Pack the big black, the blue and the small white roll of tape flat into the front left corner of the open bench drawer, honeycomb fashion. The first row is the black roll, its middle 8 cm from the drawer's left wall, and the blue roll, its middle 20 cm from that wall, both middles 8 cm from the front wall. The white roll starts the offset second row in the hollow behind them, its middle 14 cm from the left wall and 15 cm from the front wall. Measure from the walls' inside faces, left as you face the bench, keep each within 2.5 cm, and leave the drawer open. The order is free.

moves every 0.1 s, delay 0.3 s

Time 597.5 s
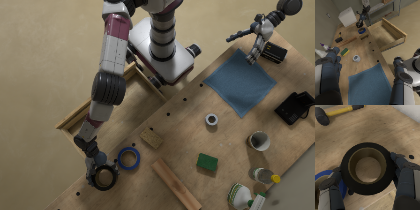C579 R429772222523565427405500470107t500437646i523559648m500562647r477560647e452674300 L579720357430546445462542583126t500576645i523426647m500426647r477426647e626649455

hold
hold
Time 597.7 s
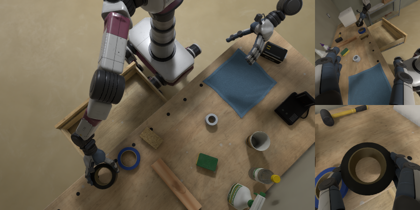C579 R429769223525564428406500467107t500437646i523559648m500562647r477560647e452671301 L579720357430546445462542583126t500576645i523426647m500426647r477426647e626649455

R501495510500496500500e503497500
R502491521500491500500e502492501
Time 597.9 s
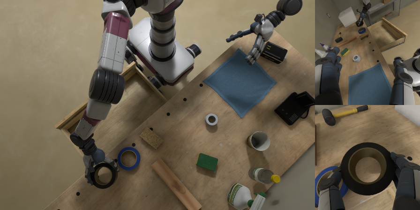C579 R429769224526564428406500466107t500437646i523559648m500562647r477560647e452671301 L579720357430546445462542583126t500576645i523426647m500426647r477426647e626649455

R504490532500486500500e498489502
R505492541500483500500e494490502
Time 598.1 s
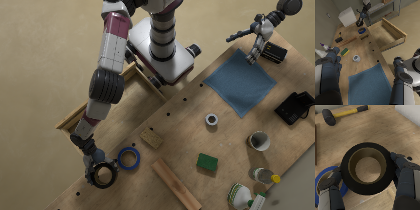C579 R429769224526564428406500465107t500437646i523559648m500562647r477560647e452671301 L579720357430546445462542583126t500576645i523426647m500426647r477426647e626649455

R507496546500481500500
R509500548500480500500
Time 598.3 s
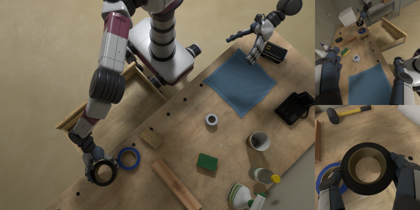C579 R429767228531564430409500460107t500437646i523559648m500562647r477560647e453670301 L579720356430546445462542583126t500576645i523426647m500426647r477426647e626649455

R511504550500480499500
R511506551501480499500
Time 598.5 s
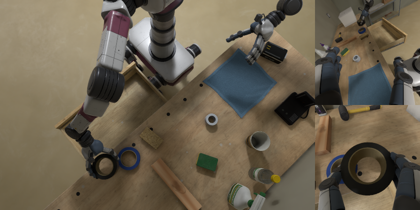C579 R430766234537564433412500452107t500437646i523559648m500562647r477560647e452667301 L579720357430546445462542583126t500576645i523426647m500426647r477426647e626649455

R512509550501480500500
R513511550500480500500
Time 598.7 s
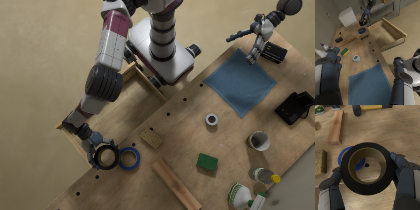C579 R432765244546564439420499440107t500437646i523559648m500562647r477560647e451666302 L579720357430546445462542583126t500576645i523426647m500426647r477426647e626649455

R513512551500480499500
R513514551501480499500
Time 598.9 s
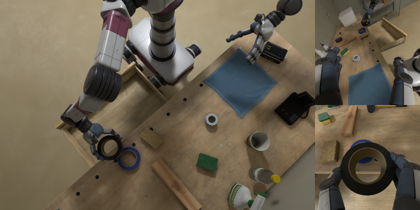C579 R435767258556564448432500427107t500437646i523559648m500562647r477560647e450667302 L579720357430546445462542583126t500576645i523426647m500426647r477426647e626649455

R513516551501480500500
R513517551501480500500
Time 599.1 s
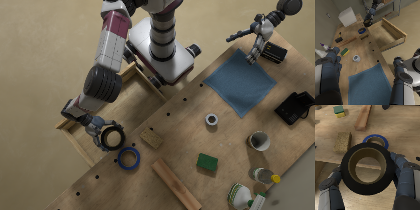C579 R438769268563564456443499418107t500437646i523559648m500562647r477560647e450669301 L579720357430546445462542583126t500576645i523426647m500426647r477426647e626649455

R513519550500480500500
R512521550500480500500
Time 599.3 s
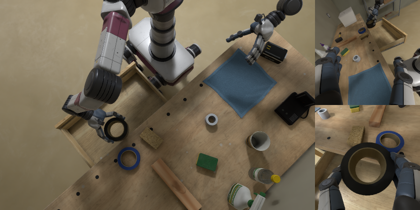C579 R440771277567564463452499412107t500437646i523559648m500562647r477560647e449671301 L579720357430546445462542583126t500576645i523426647m500426647r477426647e626649455

R513522549501480500500
R513523549501481500500
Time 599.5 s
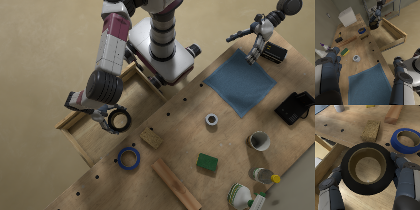C579 R444776290573564476469500405107t500437646i523559648m500562647r477560647e450675300 L579720357430546445462542583126t500576645i523426647m500426647r477426647e626649455

R512525548501481500500
R512527547501481500500
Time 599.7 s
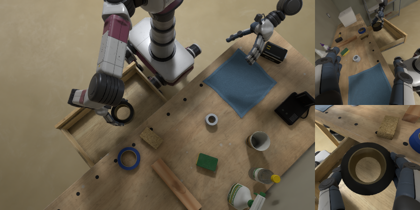C579 R446780301575564486483499402107t500437646i523559648m500562647r477560647e450679300 L579720357430546445462542583126t500576645i523426647m500426647r477426647e626649455

R512529545500482500500
R511532543500483500500
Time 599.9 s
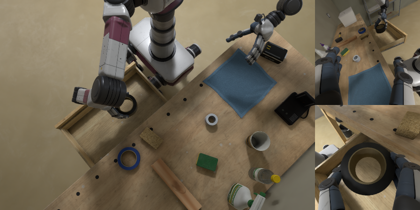C579 R449785312576564497497500400107t500437646i523559648m500562647r477560647e451684300 L579720357430546445462542583126t500576645i523426647m500426647r477426647e626649455

R509536538500484500500
R507540531501487501500
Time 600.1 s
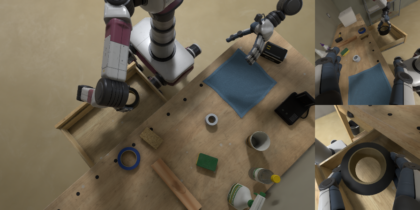C579 R452791322576564508510500401107t500437646i523559648m500562647r477560647e453690300 L579720357430546445462542583126t500576645i523426647m500426647r477426647e626649455

R505539519501492501500
R503535509
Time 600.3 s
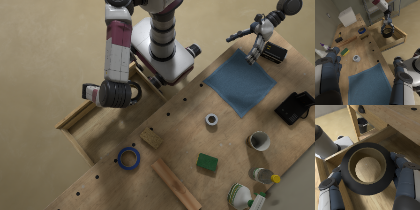C579 R454796329575564515520499402107t500437646i523559648m500562647r477560647e454697301 L579720357430546445462542583126t500576645i523426647m500426647r477426647e626649455

R500527503500499500500
R499518501
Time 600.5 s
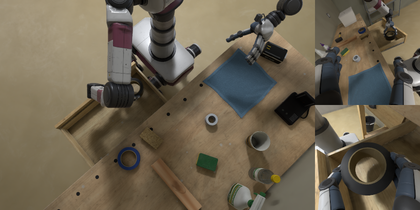C579 R456806338573564525532500405107t500437646i523559648m500562647r477560647e456705302 L579720357430546445462542583126t500576645i523426647m500426647r477426647e626649455

R500511500
R500507500499500501500t500522502i500489501m500486502r500488501
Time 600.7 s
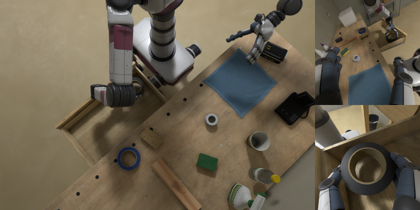C579 R456814341572564527535500406107t500437646i523559648m500562647r477560647e456712305 L579720357430546445462542583126t500576645i523426647m500426647r477426647e626649455

R500504500t500508502i500496501m500495501r500496501
R500502500t500499500i500501500m500501500r500501500
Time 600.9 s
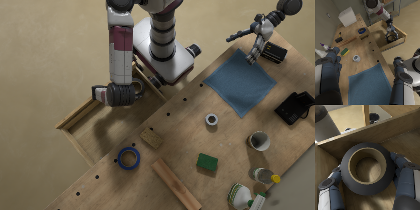C579 R456819341572564528535500406107t500437646i523559648m500562647r477560647e455716306 L579720357430546445462542583126t500576645i523426647m500426647r477426647e626649455

Rt500498500i500502500m500502500r500502500
Rt500497500i500503500m500503500r500503500
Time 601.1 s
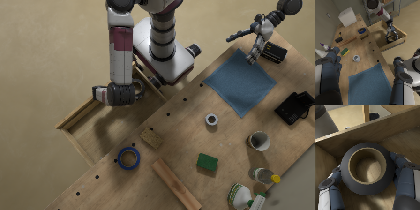C579 R456820341572564527535500406107t500437646i523559648m500562647r477560647e455717307 L579720357430546445462542583126t500576645i523426647m500426647r477426647e626649455

Rt500496500i500504500m500504500r500504500
Rt500492499i500509500m500508500r500507500
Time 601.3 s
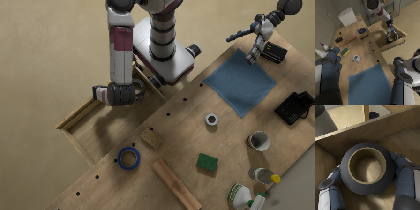C579 R456821341572564527535500406111t500435646i523561648m500563647r477561647e455718307 L579720357430546445462542583126t500576645i523426647m500426647r477426647e626649455

Rm500506500r500509500
Ri500506499m500504500r500508499
Rr500503499
